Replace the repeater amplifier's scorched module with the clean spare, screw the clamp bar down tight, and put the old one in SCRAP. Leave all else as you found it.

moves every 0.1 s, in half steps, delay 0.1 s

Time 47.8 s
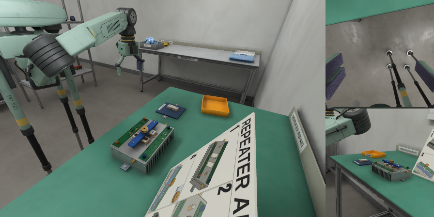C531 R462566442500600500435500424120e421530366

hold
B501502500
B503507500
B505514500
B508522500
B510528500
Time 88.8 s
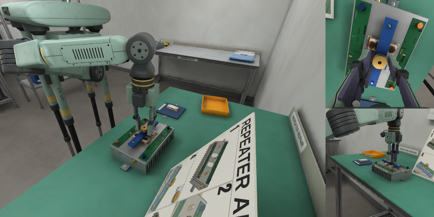C531 R488581353499600500406500534032e399533366

R500500500500614500500e500504498
R500500500500618500500
R500502500500616500500e501508496
R498500498500616500500e500502500
R500500500500618500500e500502500
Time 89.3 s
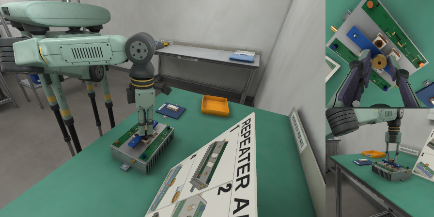C531 R488581352500600500472500596032e399532366

R500500500500616500500e500500500
R500500500500618500500e500494502
R500500500500616500500e500504498
R500500500500614500500
R502500500500618500500e500504498
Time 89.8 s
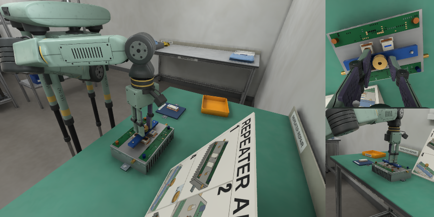C531 R488581352500600500576500565032e399532366

R500498500500618500500e500500500
R500500500500616500500e502504498
R500500500500616500500e500502500
R500500500500616500500e500496502
R500500500500616500500e500502498
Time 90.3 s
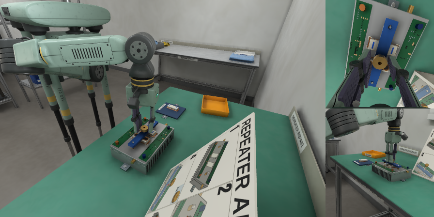C531 R488581352500600500594500466032e399533366

R500500500500618500500
R500500500500616500500e501482508
R498500500500588500500
R500500500500546500500
hold
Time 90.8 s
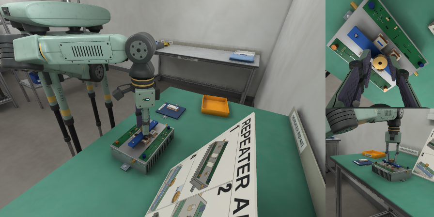C531 R488581352500600500524500403032e399530367

hold
hold
R500500500500500500468
hold
hold
hold
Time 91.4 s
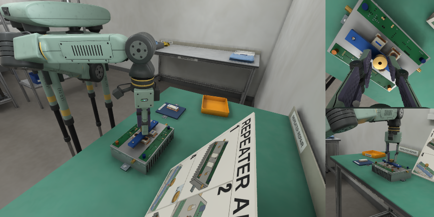C531 R488581352500600500518500402028e399529368

hold
hold
hold
hold
R500500502500474500500
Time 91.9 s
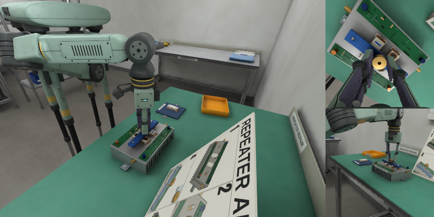C531 R488581352500600500518500402024e399529368

R500500502500430500500
R500500502502396500500
R500500502500386500500
R500500502500382500500
R500500502500384500500
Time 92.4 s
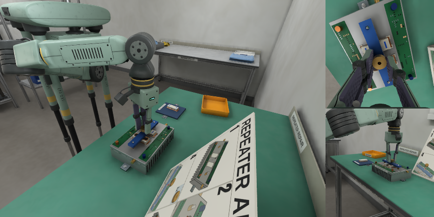C531 R488581352500600500573500431024e399534365

R500500502500384500500e506536487
R500500502500382500500
R500500500500380500500e505520493
R500500500500382502500e500498500
R500500500500384500500
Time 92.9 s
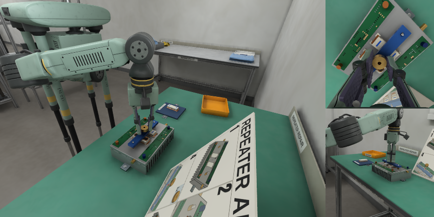C531 R488581352500600500596500528024e400541363

R500500500500384500500e502504498
R500500500500384502500e502494502
R500500500500382500500
R500500500500384500500e498504500
R500500500500386500500e500494502
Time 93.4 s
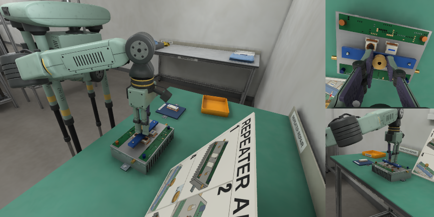C531 R488581352500600500533500594024e400542363

R500500500500384500500
R500500500500382500500e500504498
R502500500500384500500e500496502
R502502500500384500500
R502502500500384500500e498496502
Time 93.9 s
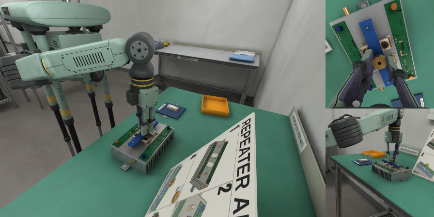C531 R488581352500600500427500569024e400541363

R502502500500382500500e498494502
R502502502500382500500
R502502502500382500500e500500500
R502502502500384500500e498496502
R500502502500382500500
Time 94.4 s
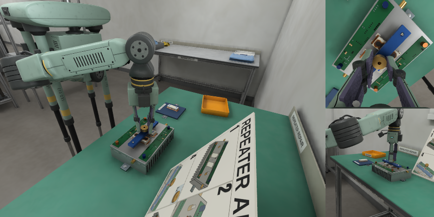C531 R488581352500600500404500472024e401541363

R500502502502384500500
R500502502502382500500
R500502502500410500500
R500502502500454500500
hold
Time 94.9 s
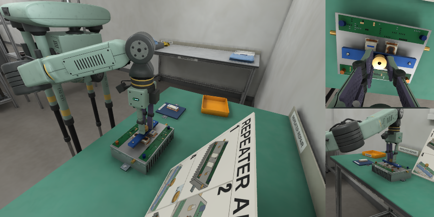C531 R488581352500600500471500404024e401546361

hold
hold
R500502502502500500510
R500502502502500500508
hold
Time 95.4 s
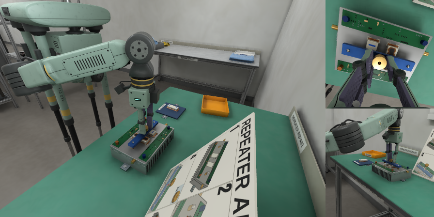C531 R488581352500600500477500403026e401546361

hold
R500500500500524500500
R500500500500568500500
R500498500500600502500
R500498500500612502500
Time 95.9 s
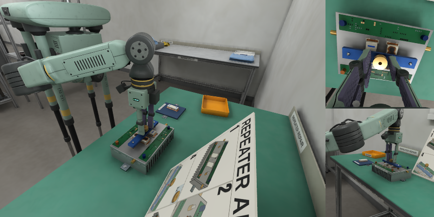C531 R488582353500600500457500410032e401545362

R500500500500612500500
R500500500500614498500e490468511
R498500500500614500500
R500498500500610500500
R500500500500610500500
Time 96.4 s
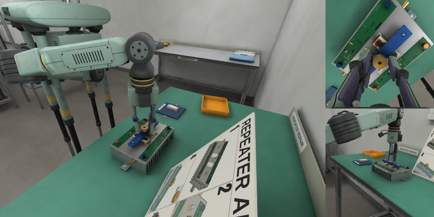C531 R488581353500600500401500489032e400538364

R500500500500612500500
R500500500500612500500e495488505
R500500500500612500500e498496502
R500500500500614500500
R500500500500614500500e500500500
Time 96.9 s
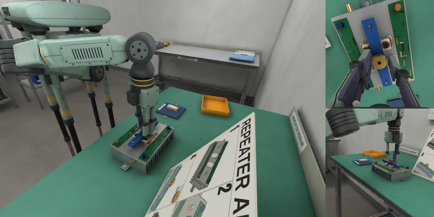C531 R488581353500600500430500571032e399533366

R500498500500610500500
R500500500500610500500e501508496
R500498500498588500500e501510496
R500500500500544500500
R500500498500514500500
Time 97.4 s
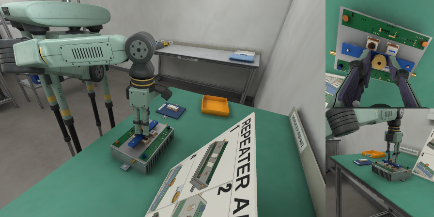C531 R488581353500600500527500596032e399533366

R500500500
hold
hold
R500500500500498500468
hold
